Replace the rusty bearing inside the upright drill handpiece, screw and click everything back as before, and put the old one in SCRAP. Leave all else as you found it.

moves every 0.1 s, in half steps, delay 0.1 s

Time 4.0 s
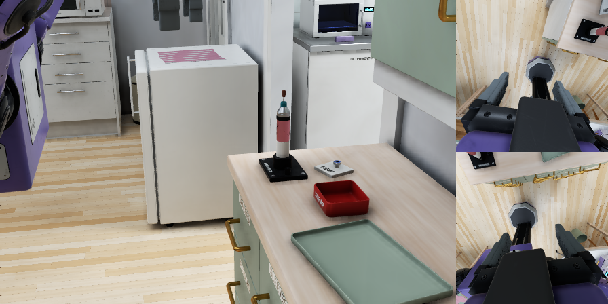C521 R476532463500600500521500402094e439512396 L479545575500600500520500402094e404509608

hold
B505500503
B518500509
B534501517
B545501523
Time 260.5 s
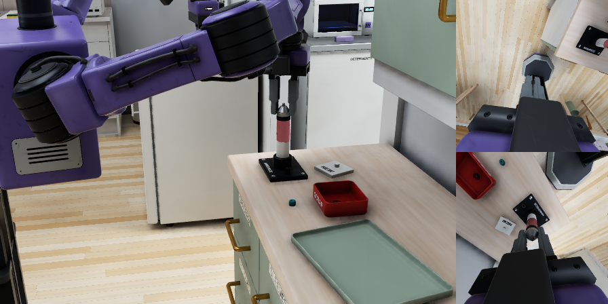C521 R527586523500600500404500527026e504534442 L486567570500600500529500404006e417508618

R500500500500508500500
R499500498500550500500
R499500498500598500500e487466502
R499500498500632500500
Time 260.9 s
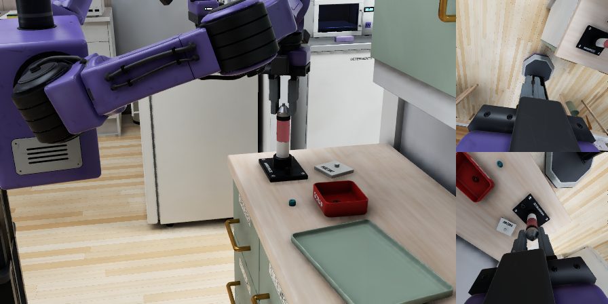C521 R527586523500600500409500540026e503534442 L486567570500600500529500404006e417508618

R499500498500646500500
R498500501500650500500e477450512
R498502501500650500500
R498502501500650500500
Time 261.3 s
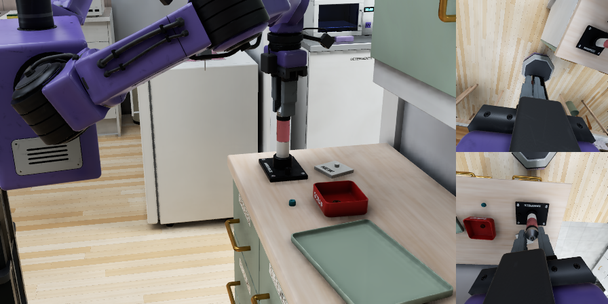C521 R527587523500600500471500596026e500525444 L486567570500600500529500404006e417509617

R498502501500650500500e472450519
R498502501500650500500
R498502501500650500500
R498502501500650500500e463452528
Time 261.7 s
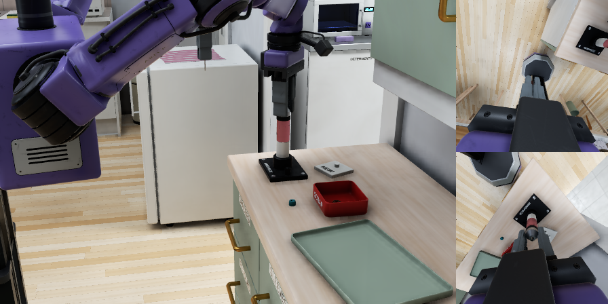C521 R527587523500600500557500582026e495517447 L486567569500600500529500404006e417508617

R498502501500650500500
R498502501500648500500
R498502501500648500500
R498502501500650500500e455462544
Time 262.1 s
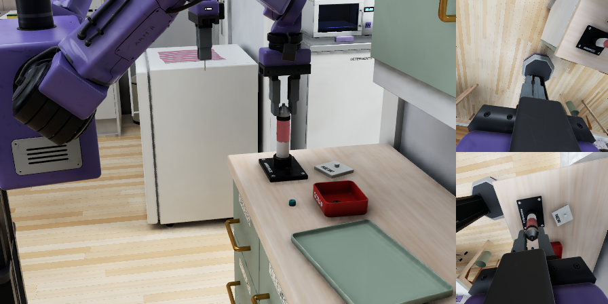C521 R527587523500600500600500507026e488508452 L485567569500600500529500404006e417508617

R498502501500650500500
R498502501500650500500
R498502501500650500500
R498502501500650500500
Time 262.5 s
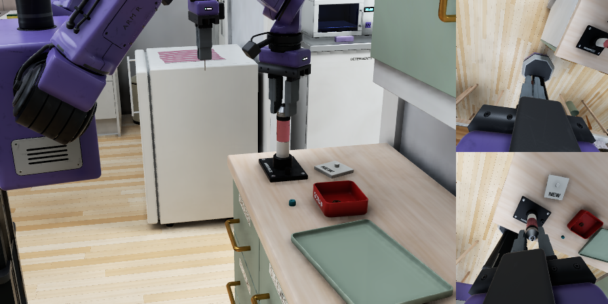C521 R527587523500600500568500426026e480502460 L486567570500600500529500404006e417509617

R500502500500648500500e455484554
R500502500500648500500
R500502500500640500500
R500502500500600500500
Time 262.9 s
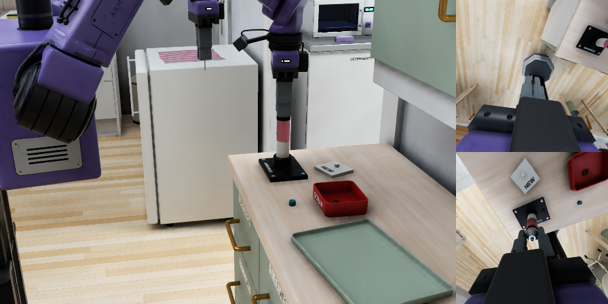C521 R527587523500600500485500401026e472498469 L485567570500600500529500404006e417509617

hold
hold
R500502500500504500500
hold
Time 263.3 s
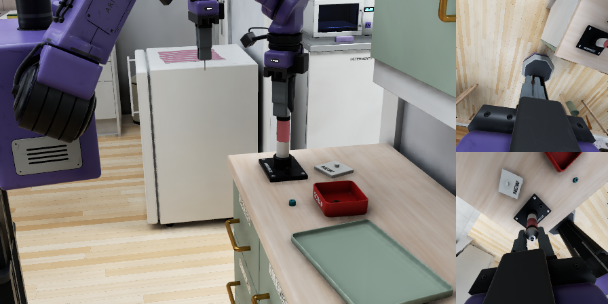C521 R527587523500600500454500411026e468498474 L485567570500600500529500404006e417509617

hold
R500502500498452501510
R500502500498404501508
R500502500500368500500
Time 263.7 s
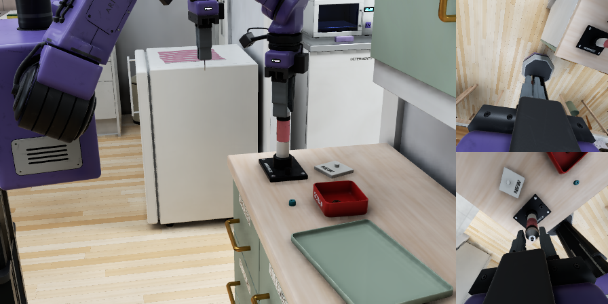C521 R527587523500600500466500406036e468498474 L485567570500600500529500404006e417509617

R502500499500358500500e547512442
R500500500500356500500
R500498500500358500500
R500498500500358500500
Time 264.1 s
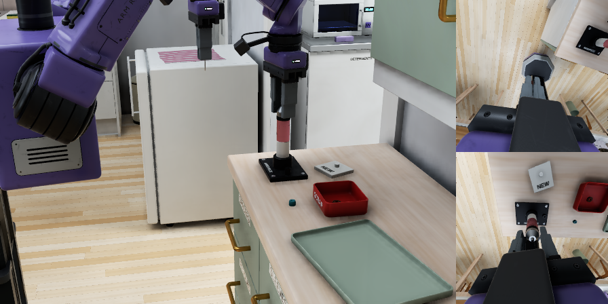C521 R527587523500600500547500412034e476500465 L486567570500600500529500404006e417509617

R500500500500358500500
R500500500500358500500e548534451
R500500500500358500500
R502500499500358500500
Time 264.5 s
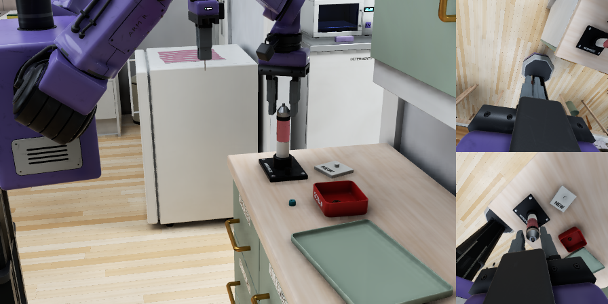C521 R527587523500600500598500478034e484504457 L486567570500600500529500404006e417509617

R502500499500358500500
R500500500500356500500
R500500500500356500500e537548467
R498500501500358500500
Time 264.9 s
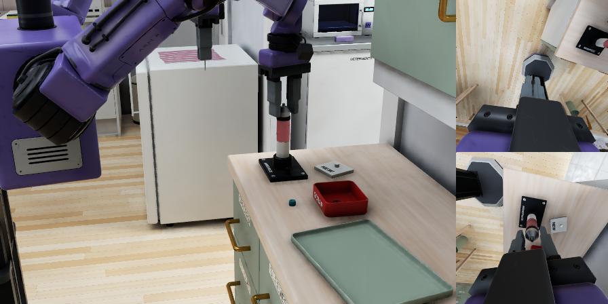C521 R527587523500600500580500559034e491511450 L486567570500600500529500404006e417509617

R500500500500358500500
R500500500500358500500e530550477
R500500500500358500500
R500500500500358500500
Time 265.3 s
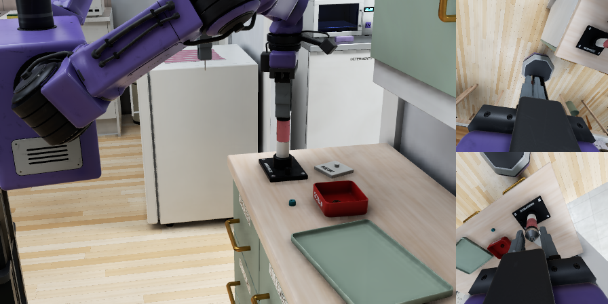C521 R527587523500600500508500600034e497520446 L486567570500600500529500404006e417509617

R500500500500358500500e526554485
R499500498500358500500
R500500497500360500500
R500500500500380500500
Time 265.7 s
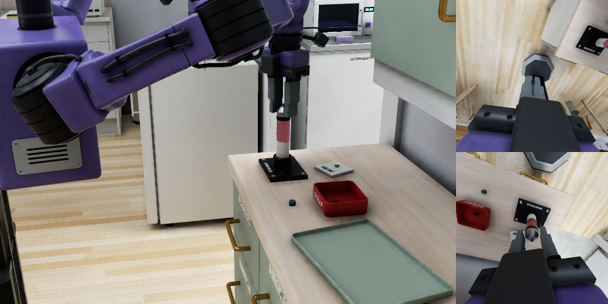C521 R527587523500600500430500571034e501529443 L486567570500600500529500404006e417509617

R500500500500408500466
R500500500500444500500
hold
hold
